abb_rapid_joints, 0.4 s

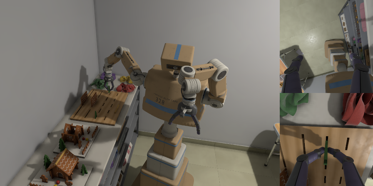R joints 55 134 -127 77 -28 35 -62, -185 -694 67, 0 0 -100, -31 95 0, 2, tips 0 -10 145, 0 8 145. L joints 154 -2 -145 71 -71 76 -128, 397 186 401, 0 0 -100, 0 -100 0, 126, tips 0 75 146, 0 -74 147. Torso joints 539. Base. Camera 1249 364 1094, -76 -39 -51, -47 88 3
T_ROB_R: MoveAbsJ [54.7,133.9,-127.2,77.3,-28.1,35.2,-62.2], vmax, fine, tool0;
T_ROB_R: g_MoveTo 1.6;
T_ROB_R: Set_thumb [0.0,-10.0,145.0];
T_ROB_R: Set_index [0.0,8.2,145.5];
T_ROB_L: MoveAbsJ [154.2,-2.1,-145.0,71.5,-70.9,76.0,-127.6], vmax, fine, tool0;
T_ROB_L: g_MoveTo 126.1;
T_ROB_L: Set_thumb [0.0,74.6,146.0];
T_ROB_L: Set_index [0.0,-74.1,146.5];
Set_torso [538.6];
Set_base [0.0,0.0,0.0];

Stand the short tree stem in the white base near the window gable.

T_ROB_R: MoveAbsJ [43.7,137.2,-109.8,92.0,-32.6,31.5,-52.6], vmax, fine, tool0;
T_ROB_R: g_MoveTo 0.0;
T_ROB_R: Set_thumb [0.0,-0.6,140.8];
T_ROB_R: Set_index [0.0,-5.5,139.3];
T_ROB_L: MoveAbsJ [154.2,-2.1,-145.0,71.4,-70.8,76.1,-127.5], vmax, fine, tool0;
Set_base [-0.1,-0.1,0.0];
